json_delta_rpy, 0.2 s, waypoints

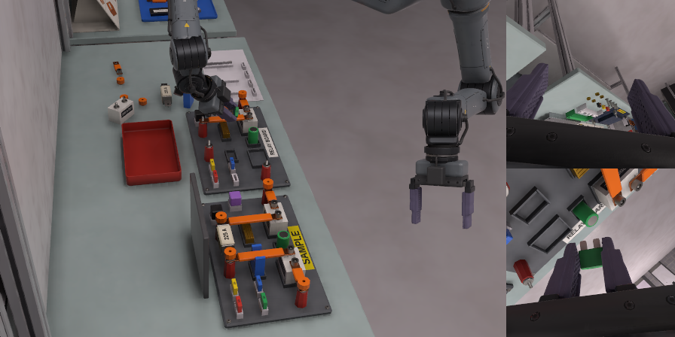R 335 -165 156, -66 6 -75, -63 -58 51, 28. L 363 506 237, 31 41 -86, -26 90 34, 94. Base. Camera 1332 897 1098, -57 -55 -61, -72 69 5

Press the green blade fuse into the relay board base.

{"right": {"position": {"x": 36.4, "y": 41.3, "z": -14.1}, "rotation": {"roll": 11.2, "pitch": -1.7, "yaw": 3.3}, "grip": 0.00}, "left": {"position": {"x": -0.2, "y": -0.1, "z": -0.4}, "rotation": {"roll": -0.1, "pitch": 0.0, "yaw": 0.0}}, "base": {"forward": 0.1, "left": 0.1, "turn_left": 0.0}}
